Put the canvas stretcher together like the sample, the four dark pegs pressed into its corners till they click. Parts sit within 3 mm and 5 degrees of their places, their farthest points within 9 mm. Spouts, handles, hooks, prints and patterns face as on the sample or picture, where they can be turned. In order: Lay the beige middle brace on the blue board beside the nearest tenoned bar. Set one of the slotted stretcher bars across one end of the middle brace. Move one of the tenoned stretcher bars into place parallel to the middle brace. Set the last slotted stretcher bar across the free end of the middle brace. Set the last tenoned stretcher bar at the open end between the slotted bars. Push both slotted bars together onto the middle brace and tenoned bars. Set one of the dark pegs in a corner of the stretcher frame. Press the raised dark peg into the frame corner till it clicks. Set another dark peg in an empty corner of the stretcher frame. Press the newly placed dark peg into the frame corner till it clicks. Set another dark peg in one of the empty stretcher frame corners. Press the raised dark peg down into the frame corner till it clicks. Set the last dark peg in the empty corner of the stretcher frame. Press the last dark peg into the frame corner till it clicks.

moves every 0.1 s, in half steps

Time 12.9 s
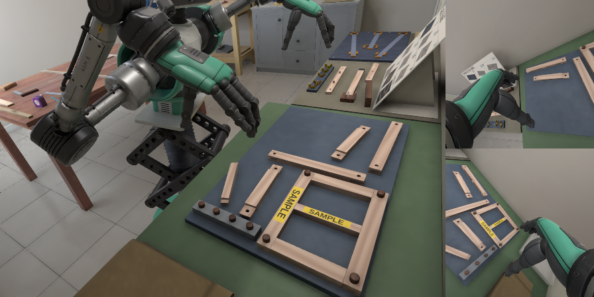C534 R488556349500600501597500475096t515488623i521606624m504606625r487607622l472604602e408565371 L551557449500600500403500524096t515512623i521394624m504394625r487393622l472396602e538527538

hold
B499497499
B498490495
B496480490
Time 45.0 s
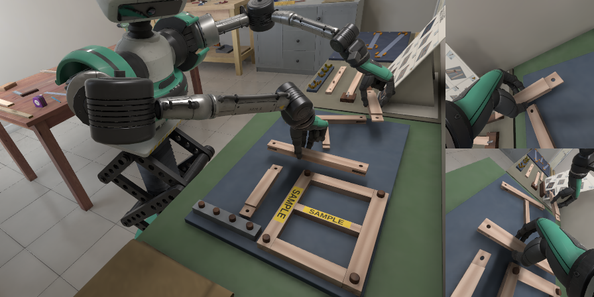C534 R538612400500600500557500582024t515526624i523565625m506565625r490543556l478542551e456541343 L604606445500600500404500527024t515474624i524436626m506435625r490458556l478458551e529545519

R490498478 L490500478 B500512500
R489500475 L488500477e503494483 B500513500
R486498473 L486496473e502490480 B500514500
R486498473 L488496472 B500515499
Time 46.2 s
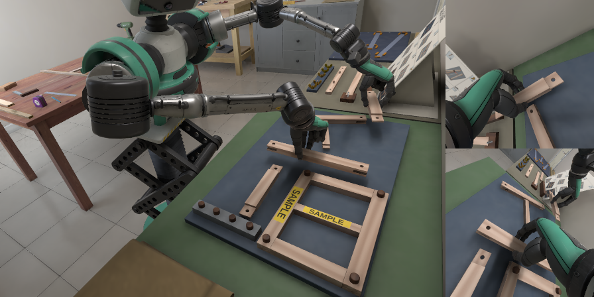C534 R538612400500600500557500582024t513526624i523565625m506566625r490543556l478542551e450544353 L605606444500600500404500527024t515474624i524436626m506435625r490457556l478458551e538544525

R486498469 L486498469e499494474 B501518500
R486498469 L487500471 B500517500
R486498469 L485498470 B500517500
R485500470t504527491i499486496m499486495 L482498471 B500516500
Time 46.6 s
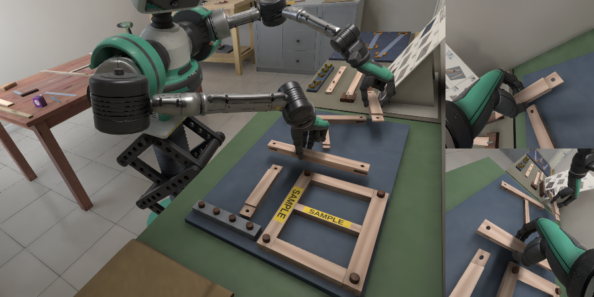C534 R538612400500600500557500582024t513526624i523565625m506566625r490543556l478542551e449545358 L605607445500600500404500527024t515474624i524436626m506435625r490457556l478458551e541543526

R487498471 L485496470 B501516499
R488500472 L488500472 B500515500
R487500474 L488500472 B500514500
R488498477 L488500477 B500513500
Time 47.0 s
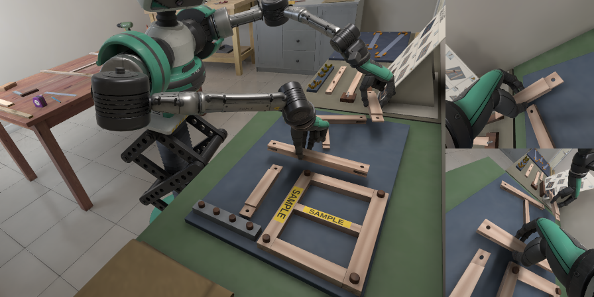C534 R538612400500600500558500582024t514526624i524565625m506566626r490543556l478542551e448546363 L605607445500600500404500527024t515474624i524436626m506435625r490457556l478458551e543544528

R488496477 L486496476 B501513500
R490498478 L491498481 B501512500
R492500482 L492500482 B500511500
R493500484 L491500483 B500509500
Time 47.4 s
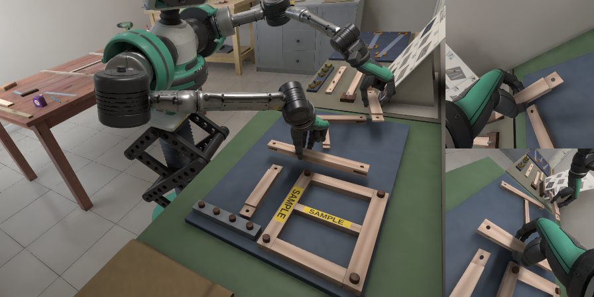C534 R539612400500600500557500582024t514526624i524565625m506566626r490543556l478542551e447546367 L605606445500600500404500527024t515474624i524436626m506435625r490457556l478458551e545544528

R490498485 L490498485 B500508500
R492498486 L494496487e497494485 B500507500
R495500488t505527490m500487494 L495498488 B500506500
R497500494 L497498494 B500504500
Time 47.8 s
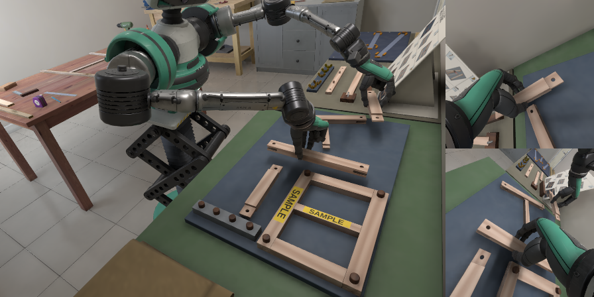C534 R538612400500600500558500582024t514526624i524565625m506566626r490543556l478542551e447547369 L605606444500600500404500527024t515474624i524436626m506435625r490457556l478458551e545544529

R498498496 L496500495 B500503500
hold
R498498499
hold
hold
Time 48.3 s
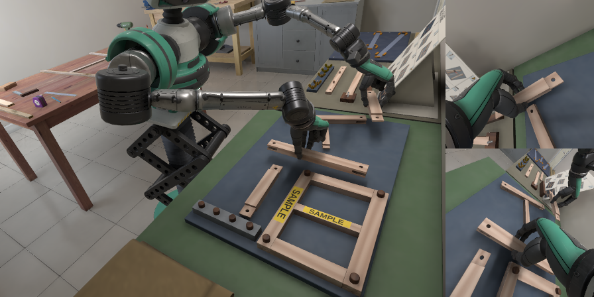C534 R538612400500600500558500582024t516526624i524565626m506566625r490543556l478542551e447547370 L605606445500600500404500527024t515474624i524436626m506435625r490457556l478458551e546544529

R510496511
R522494522500498500500e525482508
R533492531499488497500e545474515
R538494534499476497500e558478520
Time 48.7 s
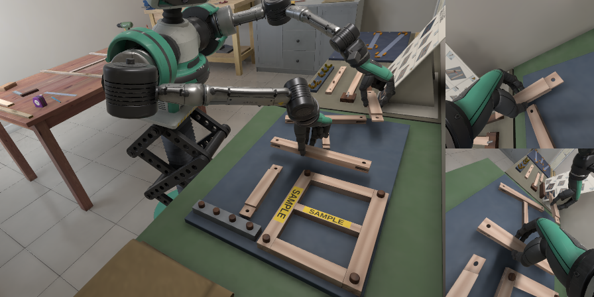C534 R542611403501600500555499584024t516526624i524565626m506565625r490543556l478542551e452544371 L605606445500600500404500527024t515474624i524436626m506435625r490457556l478458551e546544529

R539502537500468496500e563488523
R535514535500466496500e562496525
R527528525500466496500e552512522
R516540516500470496500e544526516
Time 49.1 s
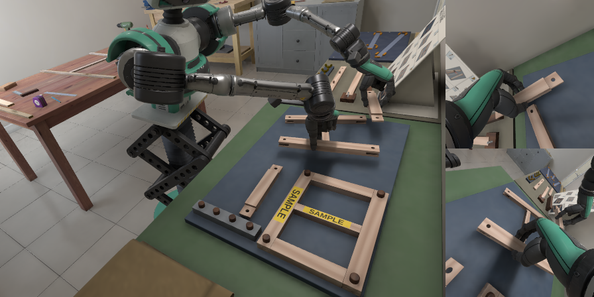C534 R550614410503600501534498594024t516526624i524565626m506565625r490543556l478542551e465543376 L605606445500600500404500527024t515474624i524436626m506435625r490457556l478458551e546544529

R507536509502482497500e523522509
R501526503e513508505
R498514499e502502501
R498504499498500499500t502527491i498485495e498502499
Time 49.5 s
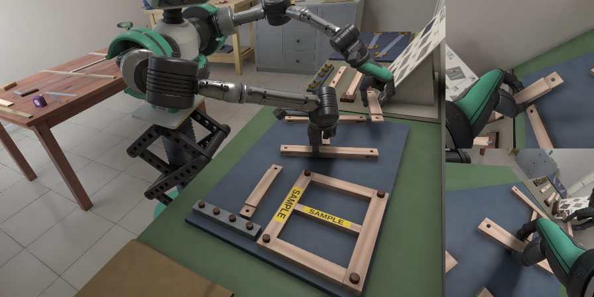C534 R551620411505600502526497597024t516526624i524565626m506565625r490543556l478542551e468546378 L605606444500600500404500527024t515474624i524436626m506435625r490457556l478458551e546544529

hold
hold
R501500503
R501504505
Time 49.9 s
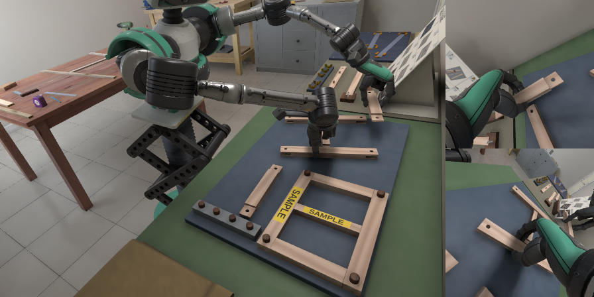C534 R551620411505600501526497597024t515526624i524565625m506565625r490543556l478542551e468546378 L605606445500600500404500527024t515474624i524436626m506435625r490457556l478458551e546544529

R502504508
R501500510
R503500511
R503500511
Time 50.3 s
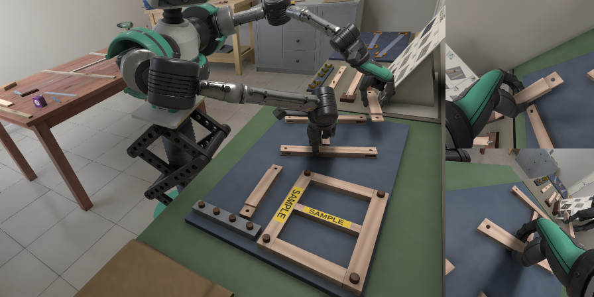C534 R551621413505600501526498597024t515526624i524565625m506565625r490543556l478542551e469546378 L605606445500600500404500527024t515474624i524436626m506435625r490457556l478458551e546544529

hold
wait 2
Rt501514496i499493498m500494498
Rt500499500i500499500m500499500
Ri500501500m500501500
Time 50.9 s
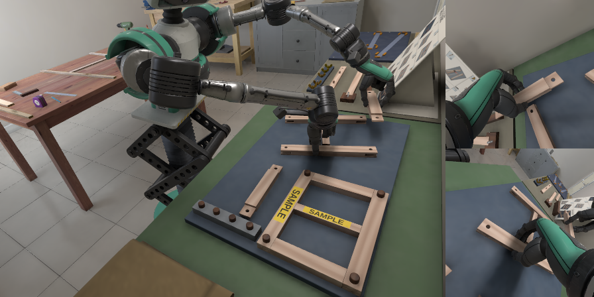C534 R551621414505600501526497597026t515525624i524565626m507566625r490543556l478542551e469546378 L605606445500600500404500527024t515474624i524436626m506435625r490457556l478458551e546544529

Rt500499500i500502500m500502500
Rt500499500i500502500m500502500
Rt500498500i500503500m500503500
Rt500493500i500508500m500507500r500499504l500499503
Rt500495500
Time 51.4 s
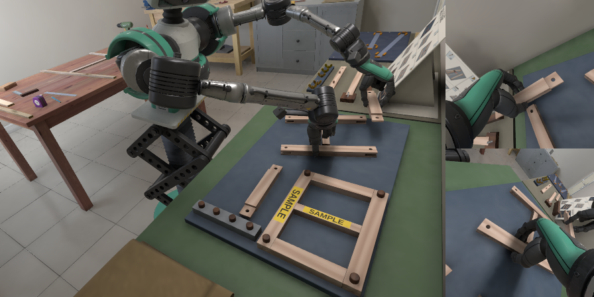C534 R551621414505600501526497597037t515520624i524572626m507572626r490542558l478541552e469546378 L605606445500600500404500527024t515474624i524436626m506435625r490457556l478458551e546544529

Rt500497500r500498507l501498506
Ri499501500l500499504
Rr500500503l500500503
Rr500500502l500500502
R499490502r500500502
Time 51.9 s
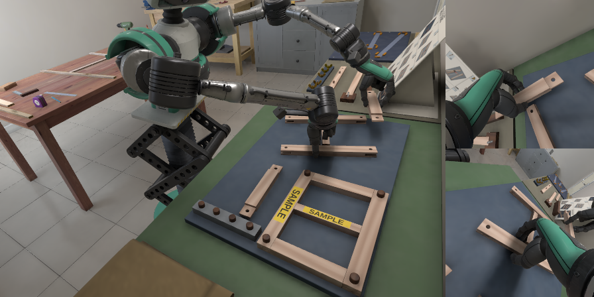C534 R551621414505600501526497597041t515518624i523575626m507575626r490541563l478540557e469546378 L605606445500600500404500527024t515474624i524436626m506435625r490457556l478458551e546544529

R499474502
R498462499500506500500r500500502l501500501
R495456497499520502500r500499501
R489456491499532502500
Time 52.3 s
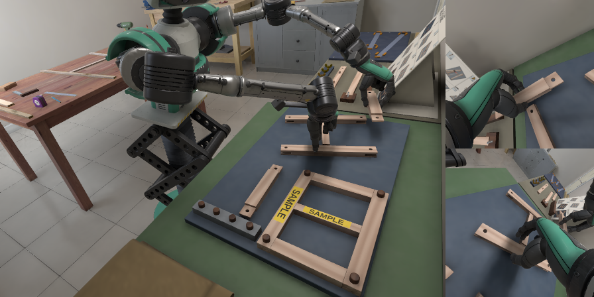C534 R551614414505600501531498595041t515518624i523575626m507575626r490541566l479540559e466543377 L605606445500600500404500527024t515474624i524436626m506435625r490457556l478458551e546544529

R480464483500536500500l500499501
R470474476500538500500
R465484472502540501500
R463490471502540501500
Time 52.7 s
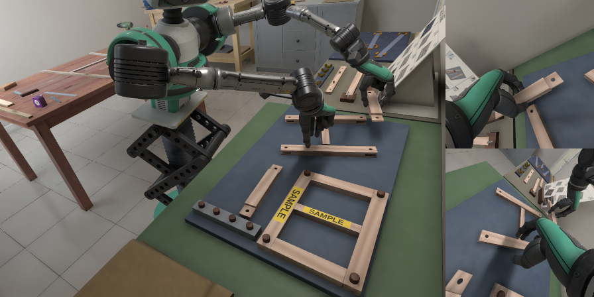C534 R546609410504600500553498585041t515518624i523575626m507575626r490540566l479539560e455538373 L605606445500600500404500527024t515474624i524436626m506435625r490457556l478458551e546544529

R463496471502538501500
R463498471500538500500
R463500471500538500500
R463498471499538502500e445482498
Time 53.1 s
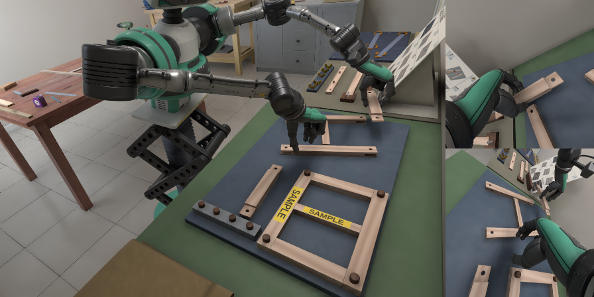C534 R538608403504600500577497564041t515518624i523575626m507575626r490540566l479539560e442535371 L605606445500600500404500527024t515474624i524436626m506435625r490457556l478458551e546544529

R462498470501538503500e446482501
R463498469502538501500
R462500470500538500500
R465498472500532500500
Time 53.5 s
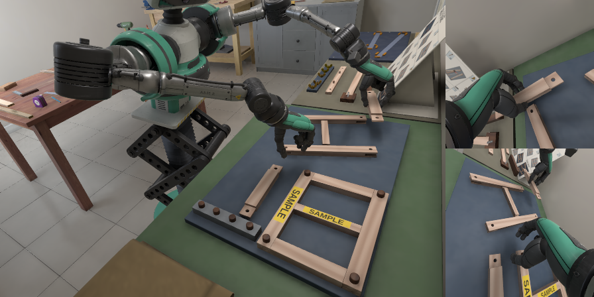C534 R531608398503600500590497544041t515518624i523574626m507575626r490540566l479539560e430533371 L605606445500600500404500527024t515474624i524436626m506435625r490457556l478458551e546544529

R468498476500520500500
R476500481499510502500
R487500490
hold
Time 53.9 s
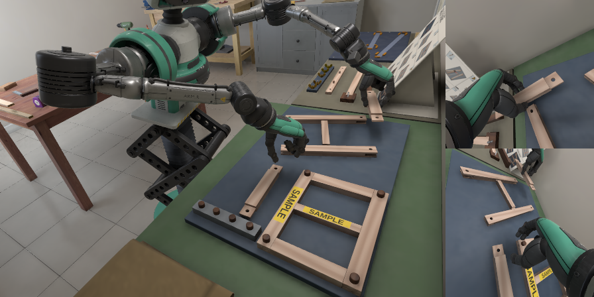C534 R526608394503600499595497532041t515518624i523574626m507575626r490540566l479539560e423536371 L604606445500600500404500527024t515474624i524436626m506435625r490457556l478458551e546544529

hold
hold
R490502494500514500500
R480504486502528501500
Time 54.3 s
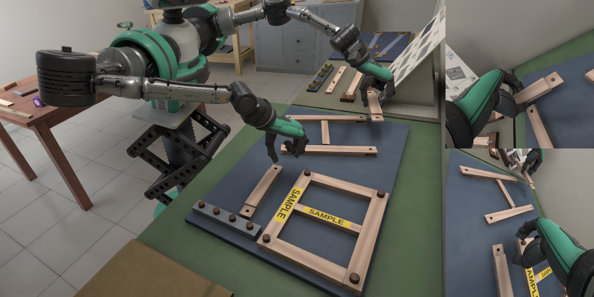C534 R526608393503600499595498531041t515518624i523574626m507575626r490540566l479539560e422536371 L605606445500600500404500527024t515474624i524436626m506435625r490457556l478458551e546544529

R476504481502536501500
R474506480500538500500e468520502
R474506480499540502500e465530500
R474506480499540502500e471530502
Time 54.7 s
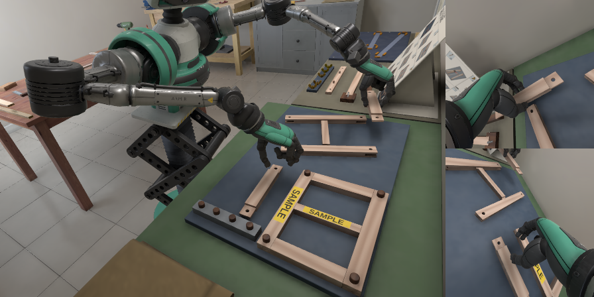C534 R520610389502600499600498502041t515518624i523574626m507575626r490540566l479539560e415540371 L605606445500600500404500527024t515474624i524436626m506435625r490457556l478458551e546544529

R474508480500540500500e476514505
R474506480500540500500e480490507
R474506480502542501500e489480507
R473508482501542503500e492482505
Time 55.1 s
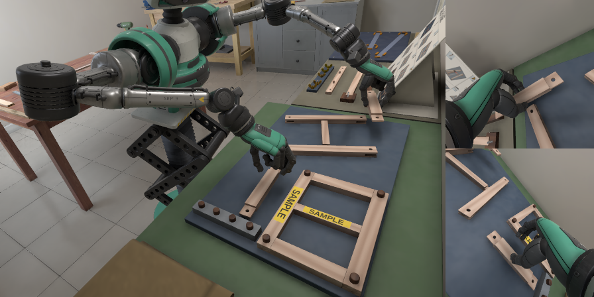C534 R515612385501600500596499473041t515518624i523574626m507575626r490540566l479539560e411540372 L605606445500600500404500527024t515474624i524436626m506435625r490457556l478458551e546544529

R473510482502540501500
R476510481500538500500
R480514483500526500500
R482518487500514500500
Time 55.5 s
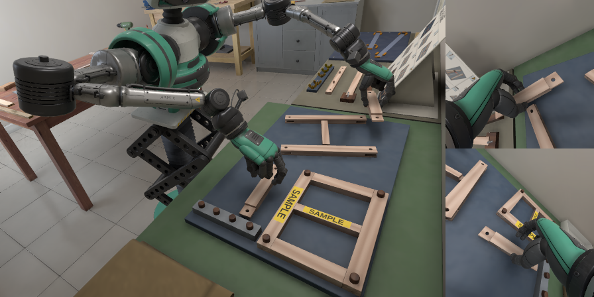C534 R510614381501600500586499450041t515518624i523574626m507575626r490540566l479539560e410538373 L605606445500600500404500527024t515474624i524436626m506435625r490457556l478458551e546544529

R488512493
hold
hold
R500500500
hold
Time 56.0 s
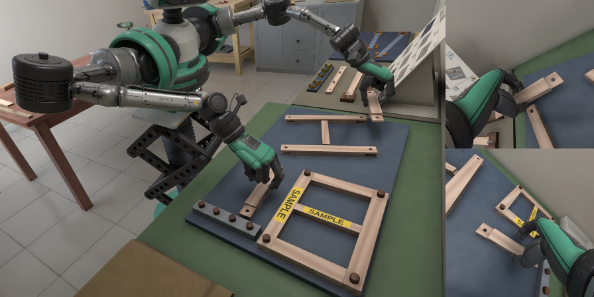C534 R509616380501600500585500448041t515518624i523574626m507575626r490540566l479539560e410537374 L605606445500600500404500527024t515474624i524436626m506435625r490457556l478458551e546544529

hold
R500510500
R497520501
R497526501501502503500
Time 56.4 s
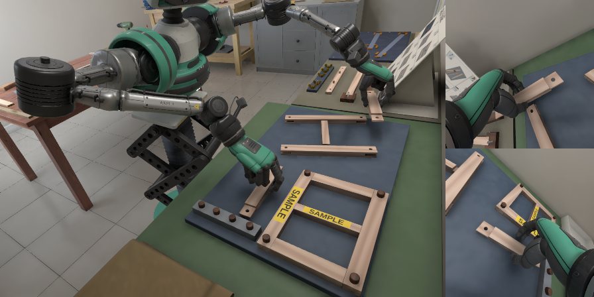C534 R509619380500600500585500448041t515518624i523574626m507575626r490540566l479539560e410539373 L605606445500600500404500527024t515474624i524436626m506435625r490457556l478458551e546544529

R500524500
R500516500500500500500
hold
hold
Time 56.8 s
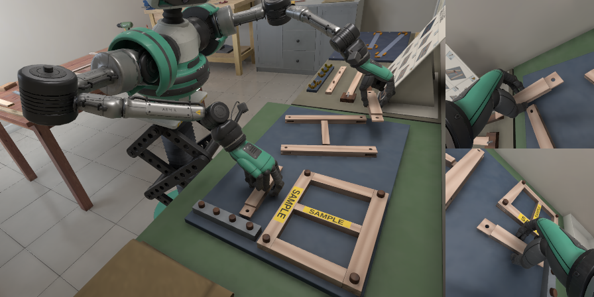C534 R509622380500600501585500447041t515518624i523574626m507575626r490540566l479539560e410542372 L605606445500600500404500527024t515474624i524436626m506435625r490457556l478458551e546544529

Rt500502501i500496500m500497500
Rt500505501i500494500m500494500
Rt500505500i500494500
Rt500506500i500494500m500494500
